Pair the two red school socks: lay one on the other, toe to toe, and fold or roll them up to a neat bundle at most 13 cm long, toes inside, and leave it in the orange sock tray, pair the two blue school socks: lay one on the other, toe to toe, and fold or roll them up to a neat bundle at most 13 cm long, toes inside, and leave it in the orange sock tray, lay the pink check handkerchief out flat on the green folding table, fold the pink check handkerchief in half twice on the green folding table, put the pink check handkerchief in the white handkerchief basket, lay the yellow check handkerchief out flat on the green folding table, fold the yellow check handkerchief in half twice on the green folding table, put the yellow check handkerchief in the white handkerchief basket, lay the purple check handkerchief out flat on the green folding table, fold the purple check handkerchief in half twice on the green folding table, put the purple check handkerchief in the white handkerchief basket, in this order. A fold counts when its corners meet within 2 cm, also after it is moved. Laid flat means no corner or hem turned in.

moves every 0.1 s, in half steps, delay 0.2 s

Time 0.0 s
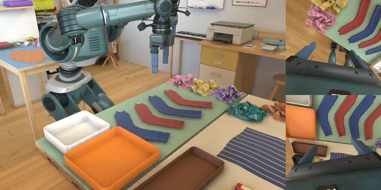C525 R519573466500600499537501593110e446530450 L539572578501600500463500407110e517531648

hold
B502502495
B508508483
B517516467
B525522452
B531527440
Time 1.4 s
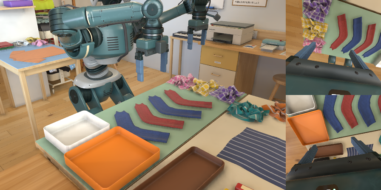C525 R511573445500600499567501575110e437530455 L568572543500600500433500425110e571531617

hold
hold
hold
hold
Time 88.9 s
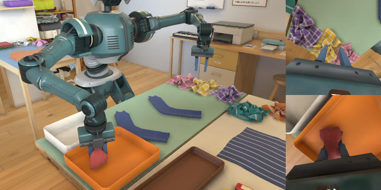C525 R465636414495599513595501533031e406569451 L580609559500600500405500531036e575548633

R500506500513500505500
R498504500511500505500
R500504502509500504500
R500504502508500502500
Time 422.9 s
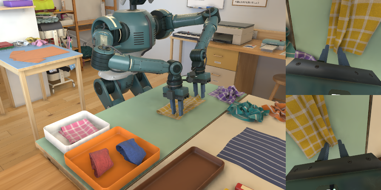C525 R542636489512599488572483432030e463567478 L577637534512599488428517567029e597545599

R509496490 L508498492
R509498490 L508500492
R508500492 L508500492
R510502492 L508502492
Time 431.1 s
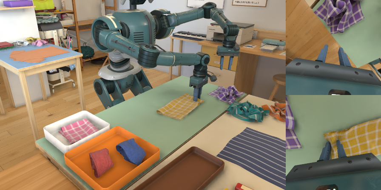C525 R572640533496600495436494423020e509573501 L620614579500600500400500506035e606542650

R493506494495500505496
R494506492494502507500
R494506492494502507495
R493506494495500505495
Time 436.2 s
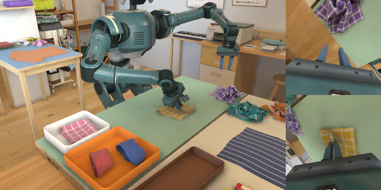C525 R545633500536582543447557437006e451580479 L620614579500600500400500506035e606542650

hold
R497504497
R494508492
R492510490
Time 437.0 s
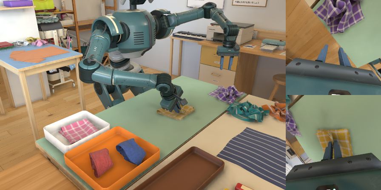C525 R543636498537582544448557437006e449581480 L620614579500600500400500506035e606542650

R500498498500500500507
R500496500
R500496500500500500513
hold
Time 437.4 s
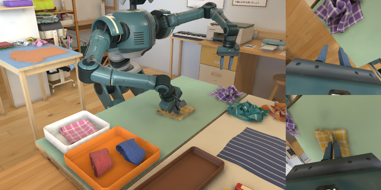C525 R543636497537582544447557437006e448581480 L620614579500600500400500506035e606542650

R500498500500500500510
R500496500
hold
hold
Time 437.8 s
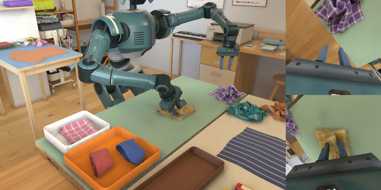C525 R543636497537582544447557437026e448581480 L620614579500600500400500506035e606542650

hold
hold
R492494492
R485488484498500501500
R484484482495500505500
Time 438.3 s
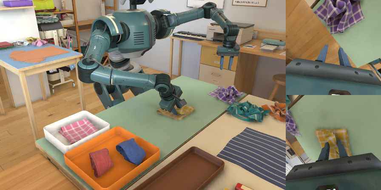C525 R542636497537582544447557437026e448580480 L620614579500600500400500506035e606542650

R487482484492500506500
R492482490489500510500
R495484495487500511503
R499484498487498511500
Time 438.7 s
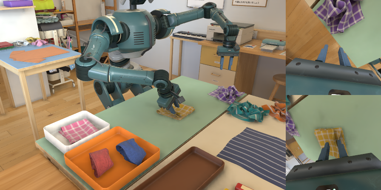C525 R539632493534585540445552435026e446578479 L620614579500600500400500506035e606542650

R500486498486498513500
R500486500486500513500
R500488500486500513500
R500490500487500511500e522478495
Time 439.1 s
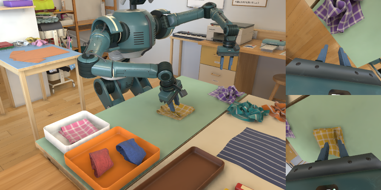C525 R539629492525592531442540429029e449575478 L620614579500600500400500506035e606542650

R500492500487500511500e519482497
R500494500489500510500
R500496500492500506500
R500500500495500503500
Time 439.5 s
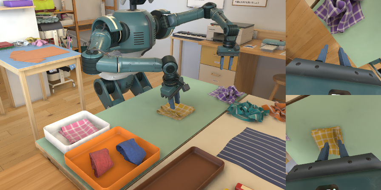C525 R539627492517596522439528426029e453571477 L620614579500600500400500506035e606542650

hold
R500500500
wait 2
R502500500498500501500
R506502500495500505500
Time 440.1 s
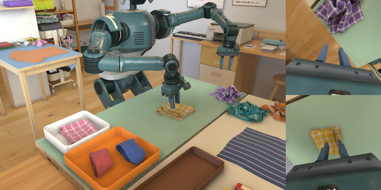C525 R539626492516597519438524425029e455570477 L620614579500600500400500506035e606542650

R508504500492500506500
R511506499490500508500
R509510498489500510500
R509512498489500510500
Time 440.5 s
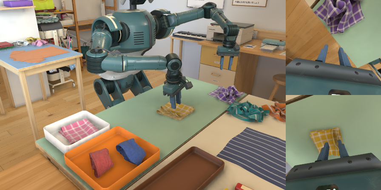C525 R540627492512598514437519424029e458570477 L620614579500600500400500506035e606542650

R506516500489500510500
R506518500489500510500
R504522499490500508500
R502526499492500506500
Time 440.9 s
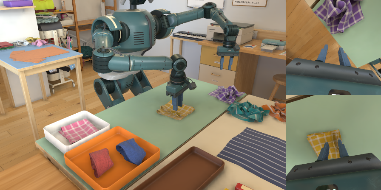C525 R542630492505600506436508423029e464570478 L620614579500600500400500506035e606542650

R502526500495500505500
R500522500495500503500
R499514498
R495504495
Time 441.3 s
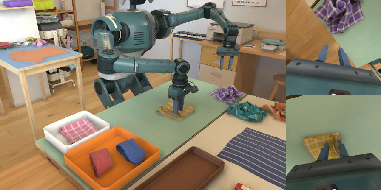C525 R543635492500600501436501423029e468571479 L620614579500600500400500506035e606542650

R494500492
R494500492
R494502492
R492502492
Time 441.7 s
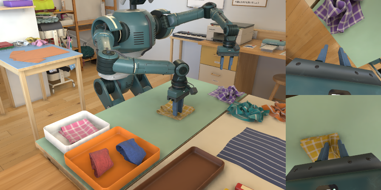C525 R542636491500600500436500423029e468572479 L620614579500600500400500506035e606542650

R492502490
R492504490
R494506492
R495508495
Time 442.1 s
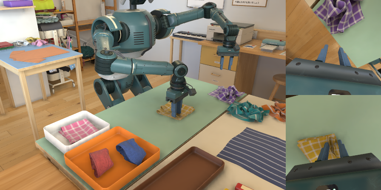C525 R540637489500600500436500423029e466572479 L620614579500600500400500506035e606542650

R497510497
R499510498
R499510498
R500510500
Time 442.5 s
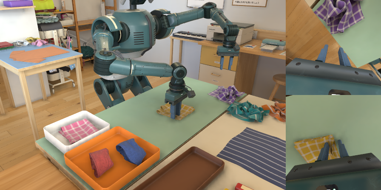C525 R539639488500600500436500423029e465573479 L620614579500600500400500506035e606542650

R500506500
hold
hold
R500496500
R500488500500500502503
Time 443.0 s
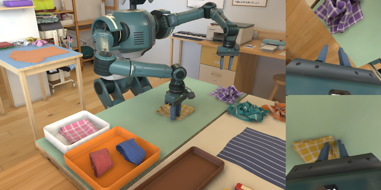C525 R539640487501600500436500423029e465573479 L620614579500600500400500506035e606542650

R502478500
R503474503500500500503
R505480505500504500500
R509488506500510500503
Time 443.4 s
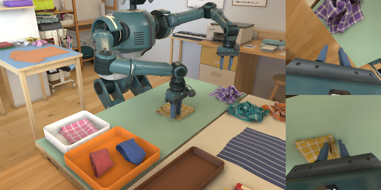C525 R539636487500600500436500423035e465572478 L620614579500600500400500506035e606542650

R514492510500512500500
R517492513500512500503
R521492514500512500500
R527494517500512500503
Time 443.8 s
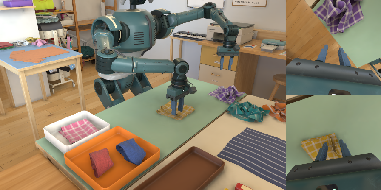C525 R541634489500600500431500428041e467571479 L620614579500600500400500506035e606542650

R532496520500510500500
R536496521500510500500
R535498523500512500500
R535498523500510500504e534498511
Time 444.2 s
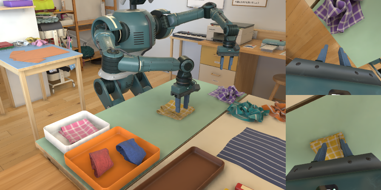C525 R547633493500600500426500433044e473571480 L620614579500600500400500506035e606542650

R530500520500508500500e531496510
R523500514500506500500e525496508
R513500507
hold
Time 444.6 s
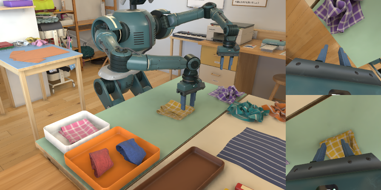C525 R554632498500600500420500439048e480571482 L620614579500600500400500506035e606542650

hold
R503502503500502500500
R509504504500504502500
R513506505498506501500
R513510505498508501500
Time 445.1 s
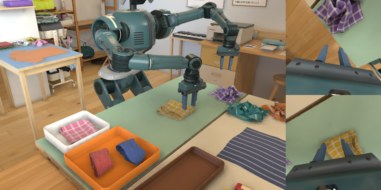C525 R556632499500600500420500440048e482571483 L620614579500600500400500506035e606542650

R511512505497508503500
R509514504497508503500
R507514504500508502500
R504516501500506502500
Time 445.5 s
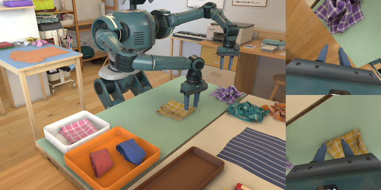C525 R558634500498600499417497445048e486572485 L620614579500600500400500506035e606542650

R502518500500504502500
R500520502
R500516500
R500512498
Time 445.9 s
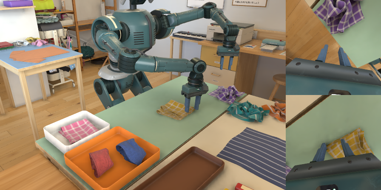C525 R559637500496600498414496449048e488573486 L620614579500600500400500506035e606542650

R500508500
R500506500498500500503
R500506500500500500503
hold
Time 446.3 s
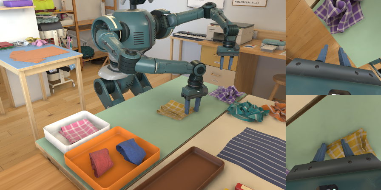C525 R560640500496600498414496449048e489574487 L620614579500600500400500506035e606542650

R498506500500500500497
hold
hold
R496506499500500500506
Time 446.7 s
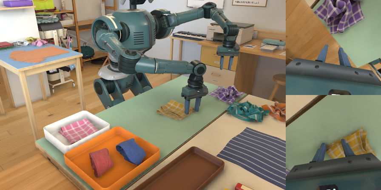C525 R560640500496600498414496449048e489575486 L620614579500600500400500506035e606542650

R497506497500500500510
R495506497
R495506497500500500505
R493506496
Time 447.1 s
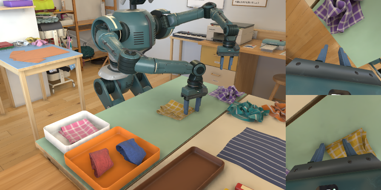C525 R559640500497600498414496449058e488575486 L620614579500600500400500506035e606542650

hold
hold
hold
R495492497500500500497
R495478497
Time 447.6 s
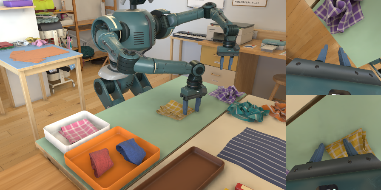C525 R559640500497600498414496449062e487575486 L620614579500600500400500506035e606542650

R497470497500496500500
R499474498500492500500
R497482497502486499500
R495488495504478499500
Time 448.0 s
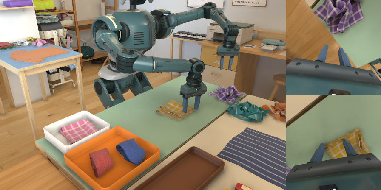C525 R558636499497600498415496448059e486573485 L620614579500600500400500506035e606542650

R494492492502474499500
R494492492502472499497
R491492494504472499497
R491494496505472497500
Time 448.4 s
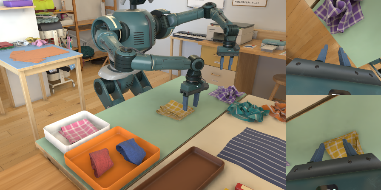C525 R557633498498600499423498436059e484571484 L620614579500600500400500506035e606542650

R489496495503472497500
R489496493502470499500
R488496491502470499500
R487496493504472499497
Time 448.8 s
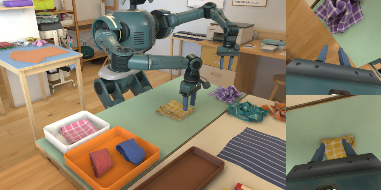C525 R555632497499600502439501421056e481571482 L620614579500600500400500506035e606542650

R487496495505472497497
R485498492505472497500
R484498492502472499500
R484498492502470499500
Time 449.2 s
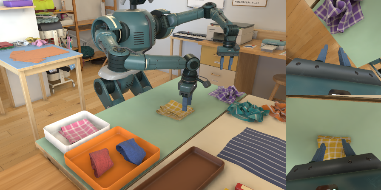C525 R552631495500600504458504410053e478570481 L620614579500600500400500506035e606542650

R484498492502470499500
R482500491504472499497
R482500491504474499497
R482500491502474499500
